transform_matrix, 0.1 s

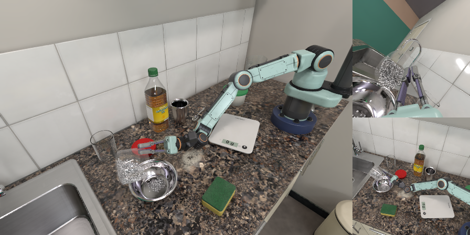R 645 -181 1058, 93 -22 30, -37 -50 78, 4. Camera 812 175 1432, -52 -63 -58, -75 66 -4
matrix: 0.021 -0.369 0.929 0.645 0.835 -0.504 -0.219 -0.181 0.549 0.781 0.297 1.058; gripper: 0.004

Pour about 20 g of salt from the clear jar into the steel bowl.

matrix: 0.020 -0.370 0.929 0.646 0.835 -0.504 -0.219 -0.182 0.549 0.780 0.299 1.058; gripper: 0.000
